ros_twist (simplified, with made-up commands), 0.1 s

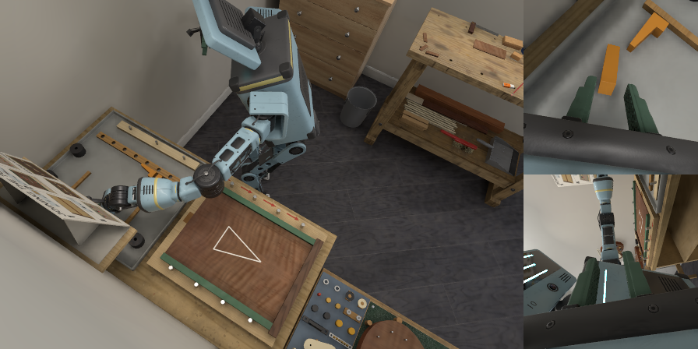R 328 -177 233, 0 100 0, 0 0 -100, 31. L 681 576 73, 64 -4 -77, -6 -100 0, 36. Base. Camera 149 1025 1267, -8 -47 -88, -100 0 9

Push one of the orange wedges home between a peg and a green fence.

right_twist: {linear: {x: 0.000, y: 0.000, z: 0.000}, angular: {x: 0.00, y: 0.00, z: 0.00}}
right_gripper: {position: 0.031}
left_twist: {linear: {x: 0.062, y: 0.003, z: -0.066}, angular: {x: 0.00, y: 0.00, z: 0.00}}
left_gripper: {position: 0.036}
cmd_vel: {linear: {x: 0.000, y: 0.000}, angular: {z: 0.00}}
